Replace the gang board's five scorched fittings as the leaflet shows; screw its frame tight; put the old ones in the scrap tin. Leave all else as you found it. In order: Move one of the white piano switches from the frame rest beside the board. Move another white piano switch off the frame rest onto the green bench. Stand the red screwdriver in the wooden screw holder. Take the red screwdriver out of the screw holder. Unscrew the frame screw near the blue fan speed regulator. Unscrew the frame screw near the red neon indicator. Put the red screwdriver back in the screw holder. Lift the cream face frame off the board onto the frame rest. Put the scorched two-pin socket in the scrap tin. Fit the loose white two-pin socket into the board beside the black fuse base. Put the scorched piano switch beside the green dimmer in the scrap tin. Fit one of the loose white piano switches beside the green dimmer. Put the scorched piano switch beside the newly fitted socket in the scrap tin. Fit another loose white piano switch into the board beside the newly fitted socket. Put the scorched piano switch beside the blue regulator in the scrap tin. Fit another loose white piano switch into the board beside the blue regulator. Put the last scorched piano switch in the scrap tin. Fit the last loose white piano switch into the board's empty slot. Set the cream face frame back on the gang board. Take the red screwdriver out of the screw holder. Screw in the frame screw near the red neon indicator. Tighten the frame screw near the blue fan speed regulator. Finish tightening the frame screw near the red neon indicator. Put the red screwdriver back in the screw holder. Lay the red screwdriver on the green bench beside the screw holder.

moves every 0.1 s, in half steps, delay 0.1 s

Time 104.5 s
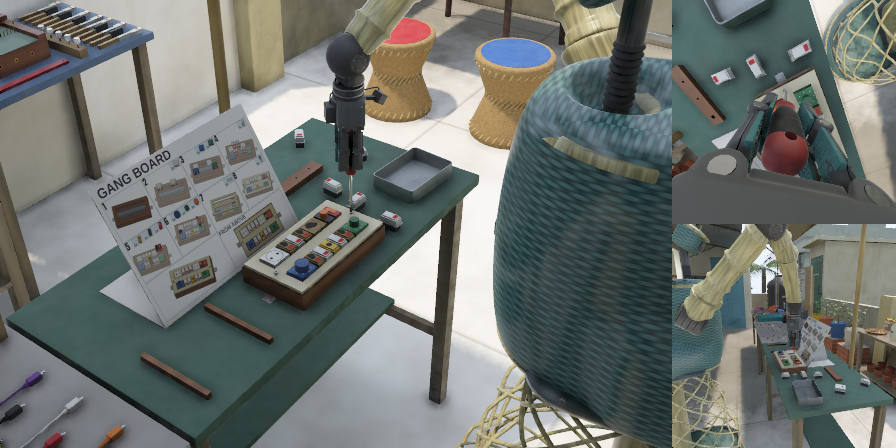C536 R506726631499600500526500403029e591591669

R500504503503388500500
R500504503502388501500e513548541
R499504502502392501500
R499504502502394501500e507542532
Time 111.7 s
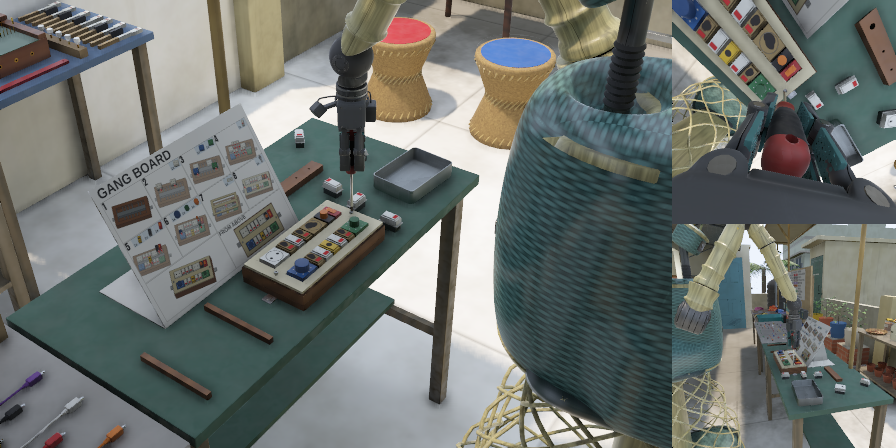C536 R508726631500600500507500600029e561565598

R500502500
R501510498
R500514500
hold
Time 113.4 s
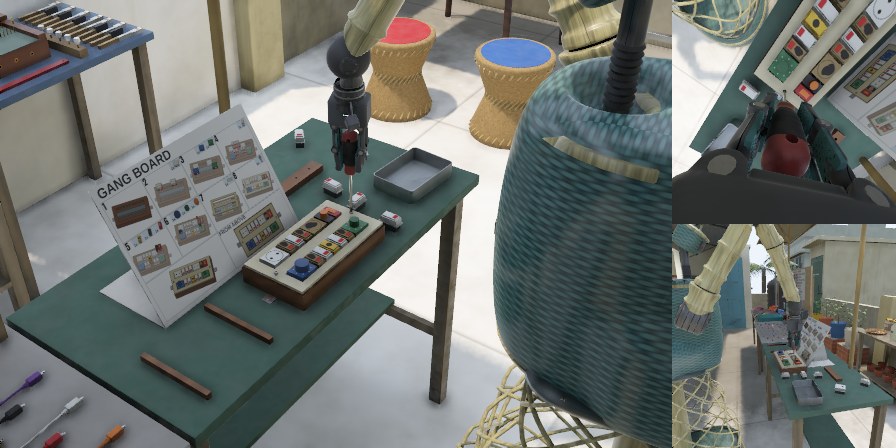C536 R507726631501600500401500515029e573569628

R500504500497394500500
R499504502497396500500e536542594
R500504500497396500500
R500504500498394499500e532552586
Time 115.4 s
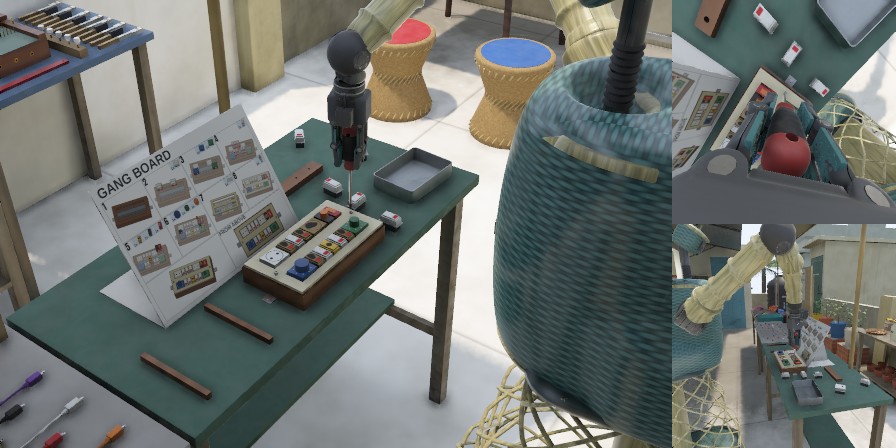C536 R507725631500600500593500462029e596602680

R500500500500604500500
R500498500501604498500e483454454
R501498498501604498500
R501498498500604500500e479450443
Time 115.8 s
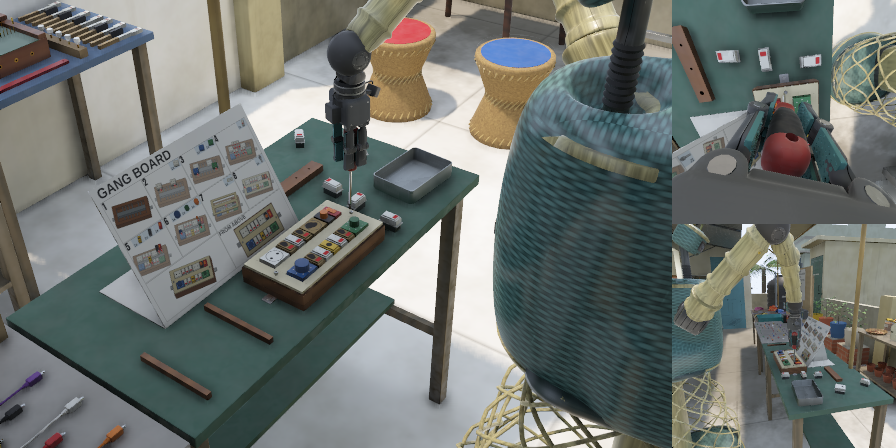C536 R507725631500600500539500408029e593592671

R501498498500604500500
R501500498500604500500e474452436
R501500498501604498500
R501498498501604498500e470454425
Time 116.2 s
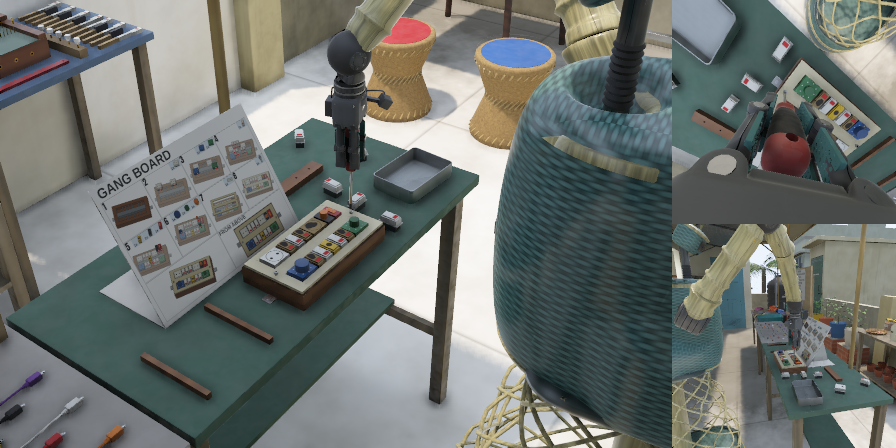C536 R507725631500600500462500407029e587581658

R501498498500604500500
R501500498500604500500e468462421
R500500500501604498500e466466420
R498500499501602498500
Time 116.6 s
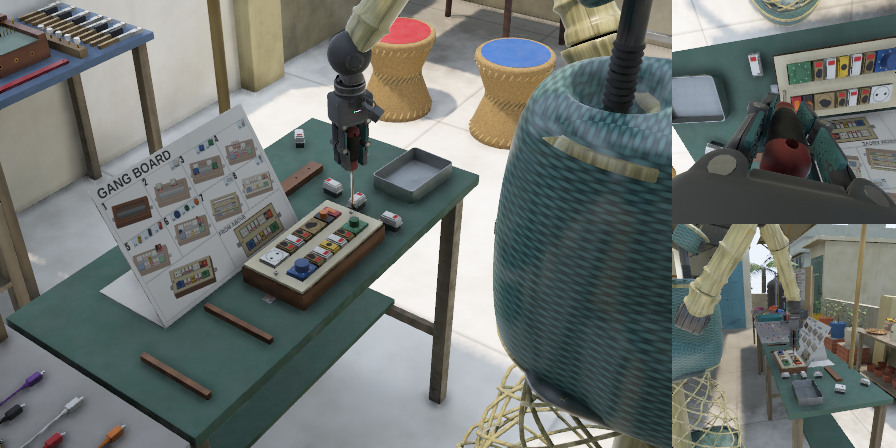C536 R507725631500600500408500461029e581572641

R500498497501602498500e466474420
R501498498502604501500
R501500498502604501500e468484424
R501500498501604498500
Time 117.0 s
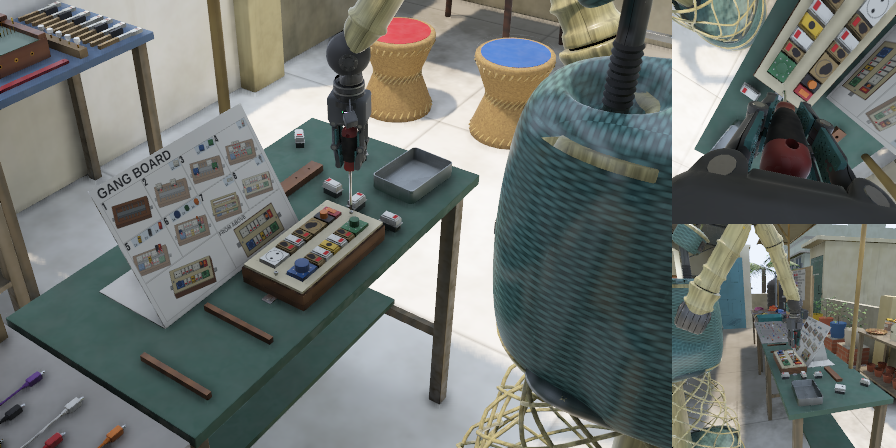C536 R507725631500600500407500538029e573566623

R500500500501602498500
R498498499500602500500e469496429
R500498497500604500500
R500500500500596500500e470502435
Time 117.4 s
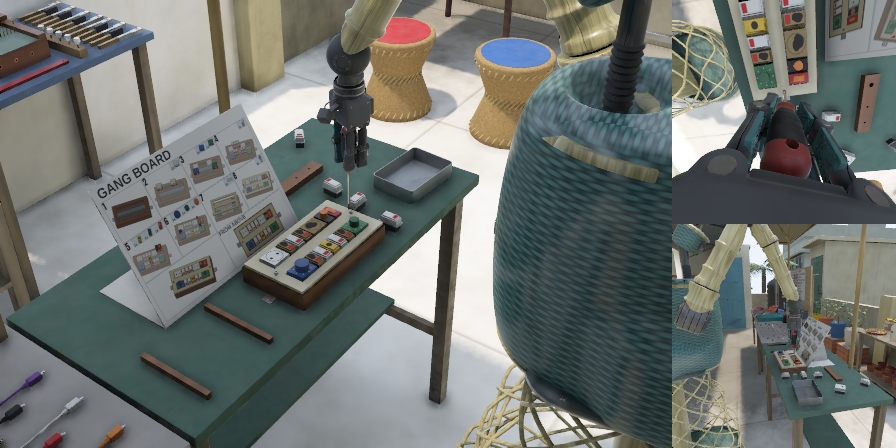C536 R507725631500600500461500592029e566565607

R500500500500560500500
hold
hold
hold
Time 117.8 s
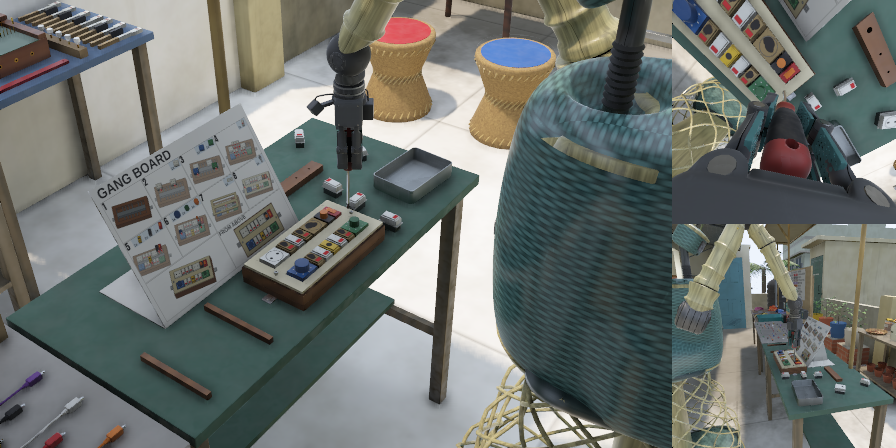C536 R507725631500600500507500600029e562565598

R500500497500500500500
hold
R504502498
R506508499
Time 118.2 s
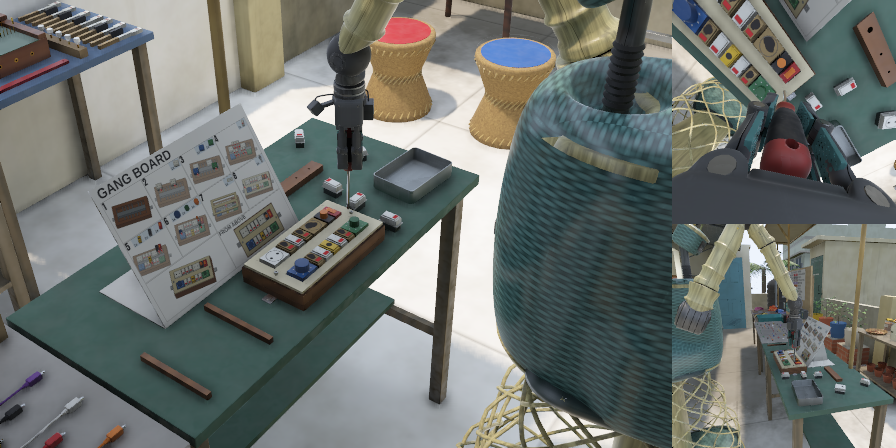C536 R507725631500600500507500600029e562565598

R504514498
R501512498
hold
hold
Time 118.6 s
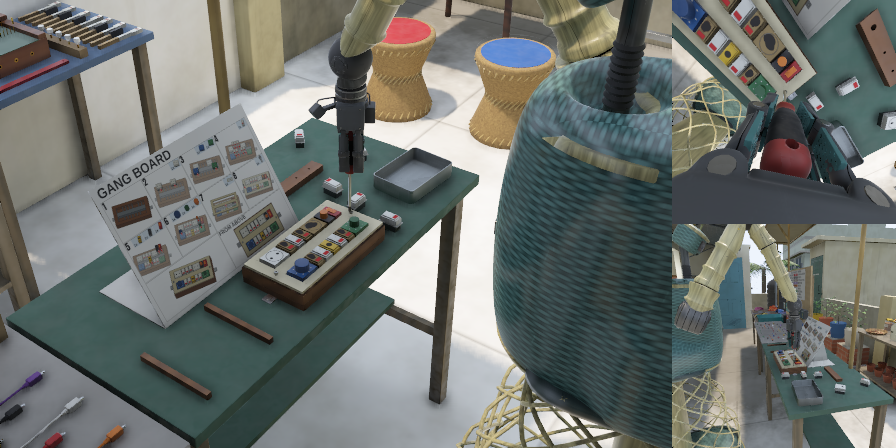C536 R508726631500600500507500600029e561565598

R500506503500454500500e511502540
R499506504500408500500
R498506506500390500500e531506585
R498506506499388502500
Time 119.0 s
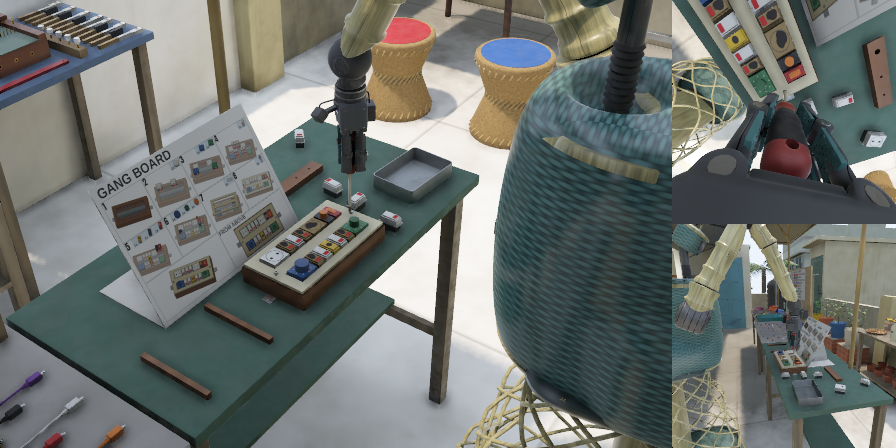C536 R508726631500600500474500597029e563565605

R497506505497386500500
R496506502497386500500
R494504501499386502500e535520589
R494500498498388503500
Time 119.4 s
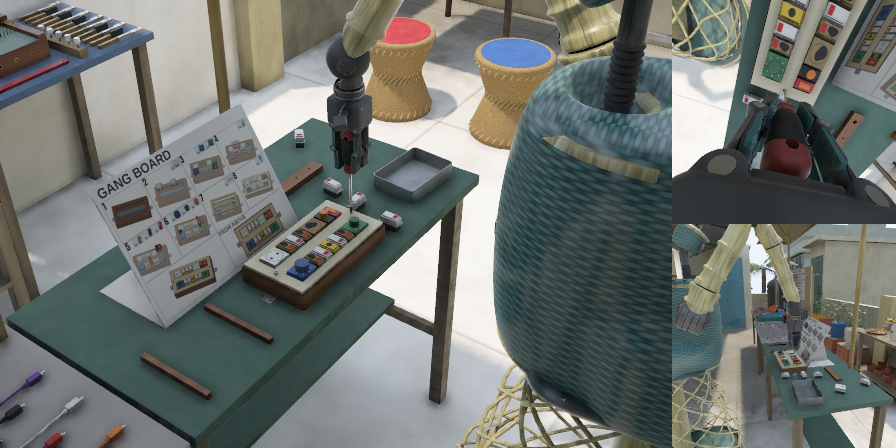C536 R507727632501600501411501545029e570567622

R494500498496388502500
R496500499497388500500e541536598
R497500498497388500500
R498500496497390500500e541546595
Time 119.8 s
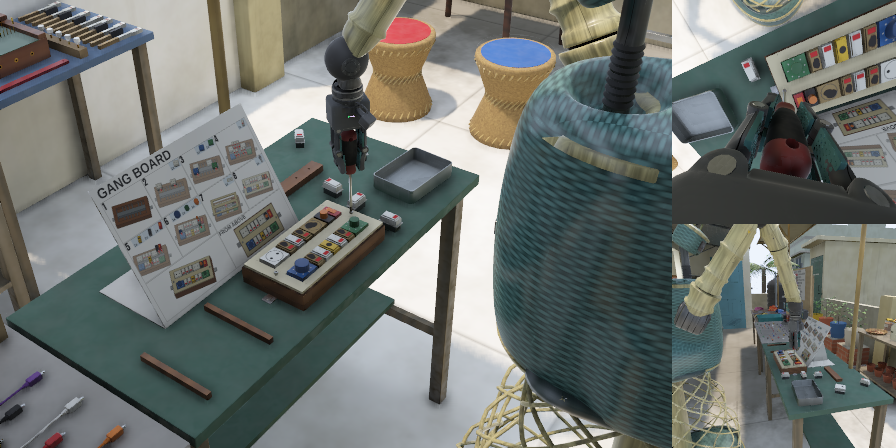C536 R506727632501600501407501463029e577573640

R500500497497390500500
R498500499497390500500e535554586
R500498497498390499500
R501500498500388500500e528554571
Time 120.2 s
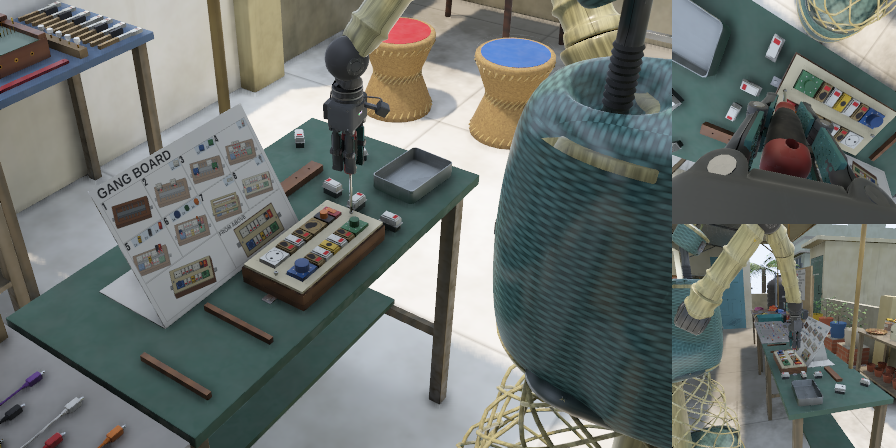C536 R506727631500600500465500406029e585583658

R501500498500388500500
R502500501500390500500e523554558
R502500501500390500500
R499502502502390501500e516546543
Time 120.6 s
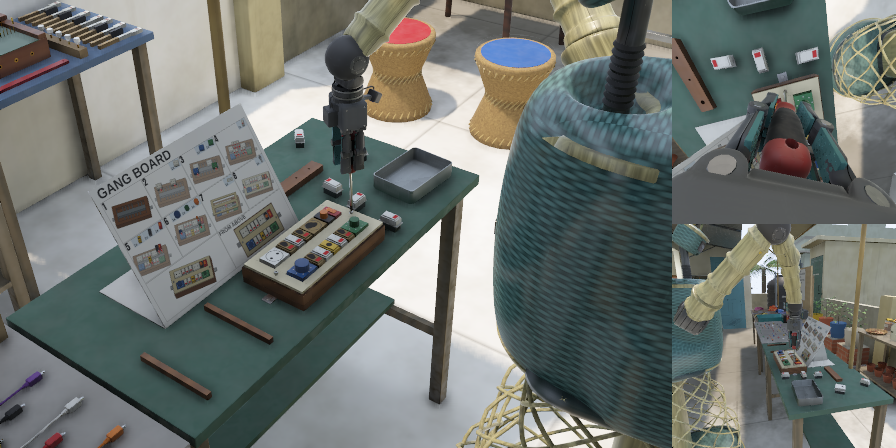C536 R506727631500600500546500411029e591595673

R500502497500390500500
R500500497500392500500e513540534
R498498499500394500500e513542534
R501498498500396500500
